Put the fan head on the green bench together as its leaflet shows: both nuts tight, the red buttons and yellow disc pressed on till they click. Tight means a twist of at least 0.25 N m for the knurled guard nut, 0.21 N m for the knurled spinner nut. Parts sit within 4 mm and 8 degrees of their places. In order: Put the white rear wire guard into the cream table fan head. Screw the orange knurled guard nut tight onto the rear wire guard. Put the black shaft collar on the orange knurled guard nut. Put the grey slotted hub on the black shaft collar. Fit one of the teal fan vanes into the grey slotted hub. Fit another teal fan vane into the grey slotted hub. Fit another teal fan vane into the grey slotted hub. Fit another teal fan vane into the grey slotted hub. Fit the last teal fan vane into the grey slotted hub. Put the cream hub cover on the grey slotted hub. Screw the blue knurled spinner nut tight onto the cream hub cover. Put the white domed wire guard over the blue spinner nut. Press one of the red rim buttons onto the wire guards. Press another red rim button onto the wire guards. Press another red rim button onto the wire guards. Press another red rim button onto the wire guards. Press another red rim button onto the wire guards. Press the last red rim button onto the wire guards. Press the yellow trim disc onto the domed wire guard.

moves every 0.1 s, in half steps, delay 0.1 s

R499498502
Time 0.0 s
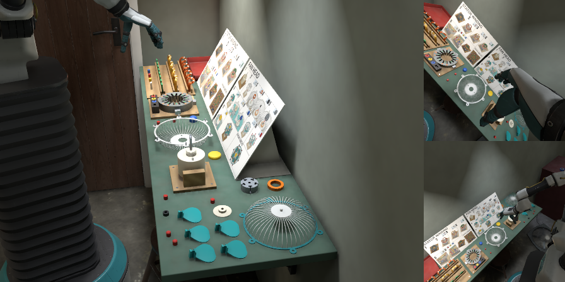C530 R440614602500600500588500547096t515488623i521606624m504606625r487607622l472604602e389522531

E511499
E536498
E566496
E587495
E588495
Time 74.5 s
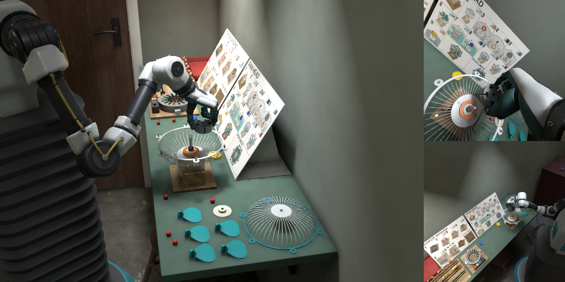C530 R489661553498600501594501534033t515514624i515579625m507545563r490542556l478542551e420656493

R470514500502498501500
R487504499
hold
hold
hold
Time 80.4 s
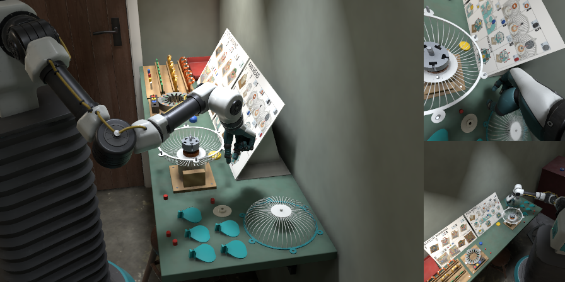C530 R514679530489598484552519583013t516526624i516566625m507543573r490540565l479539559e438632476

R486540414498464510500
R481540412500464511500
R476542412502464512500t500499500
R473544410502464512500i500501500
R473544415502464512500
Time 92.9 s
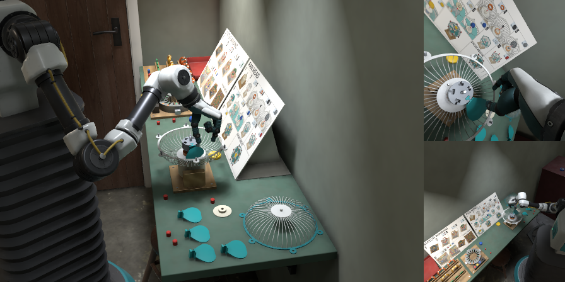C530 R495668541495599484590511542017t516524625i515570626m507543572r490541563l479539558e425647481

R534524456499468513500r500500501l500500501
R526528453499468513500
R517532449499468513500
R510536450501468513500
R501540451501468513500
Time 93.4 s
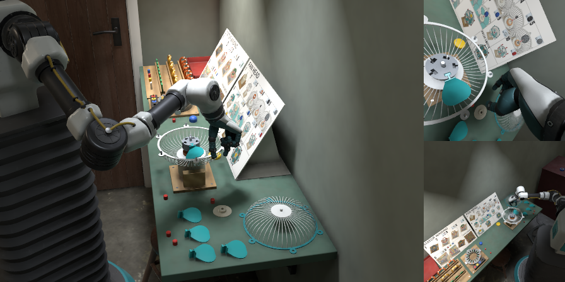C530 R504675529488597479571523567018t516524625i515570626m507543574r490540566l479539560e434626466

R492540453501468513500
R484538454501468513500
R477538456503468514500
R470538457503468514500
R463538459503468514500
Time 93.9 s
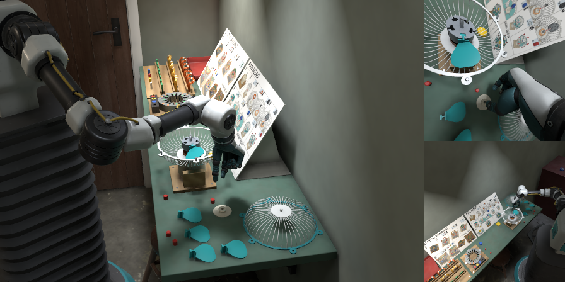C530 R503686517482595475543530585018t516524625i515570626m507544574r490540566l479539560e435621463

R456534464505468515500
R452532469505468513500
R449528472507468514500
R445524475509468515500
R441520480509470515500
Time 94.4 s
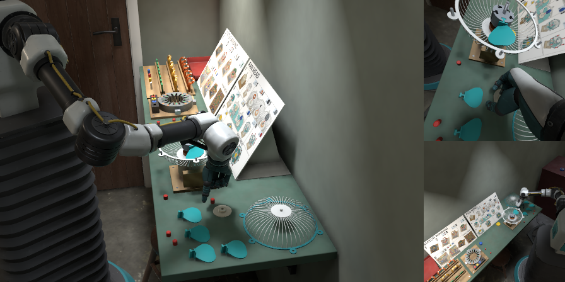C530 R492697508477594473512530595018t516524625i515570626m507544574r490540566l479539560e434621462

R443516485509470515500
R454512490508474512500
R467508495505480509500
R479502498502488505500
R490498498501496503500
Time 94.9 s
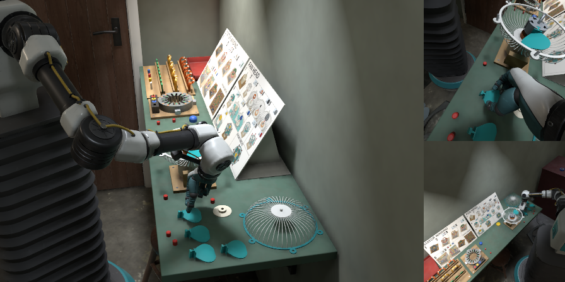C530 R480702505472593474484522596018t516524625i515570626m507544574r490540566l479539560e432624462

hold
hold
hold
R494494498
hold
hold
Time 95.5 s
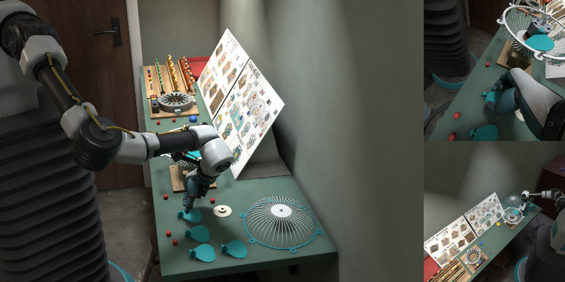C530 R479702505471592474482521596018t516524625i515570626m507544574r490540566l479539560e432624462

R494496498
hold
hold
R489508495
R483518493501498498500
R483520493
